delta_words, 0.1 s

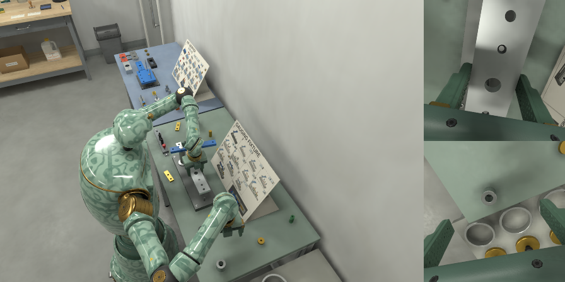R 33 1041 514, 0 100 -1, 98 0 20, 110. L -100 1130 897, -3 100 5, 92 1 39, 56. Base. Camera 1252, -1 71 70, 100 2 0

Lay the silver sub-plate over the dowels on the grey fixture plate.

R right 0 L left 1 down 4 close 10
